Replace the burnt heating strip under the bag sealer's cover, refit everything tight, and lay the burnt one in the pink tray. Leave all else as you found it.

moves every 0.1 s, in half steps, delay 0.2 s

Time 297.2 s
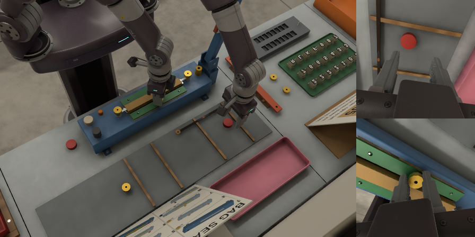C559 R498726395500600500454500411023e454615406 L556727380500600500556500417052e522627421

R497500500500616500500
R497498500500598500500
R497498500500578500500
R497498500499568501500
R497498500499568501500
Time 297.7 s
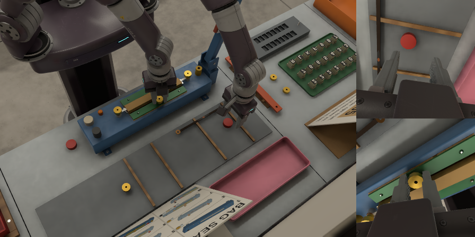C559 R498726396500600501400500491023e454615406 L556728380500600500556500417052e522627421

R497498500500568500500
R497500500500564500500
R497500500500550500500
R497498500500478500500
hold
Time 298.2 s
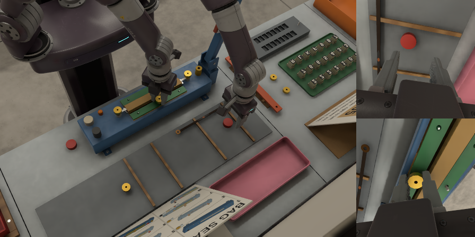C559 R498726396500600500412500547024e454615406 L556727380500600500556500417052e522627421

hold
hold
hold
R499498501500500500513
hold
hold
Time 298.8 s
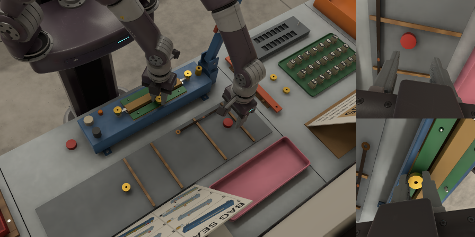C559 R498726395500600500406500534023e454615406 L556727380500600500556500417052e522627421

hold
R497488500
R497470500
R489458479500476500500
R479456440500432500500
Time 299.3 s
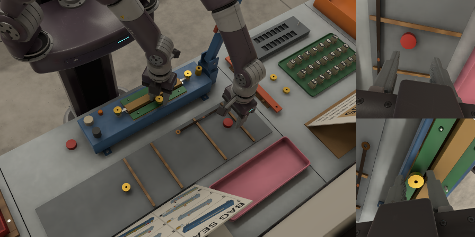C559 R498725395500600500406500534036e453614406 L556728380500600500556500417052e522627421

R468472405500400500504
R460494384500388500500
R459512377500388500500
R458518374500388500500
R457522373499386501500
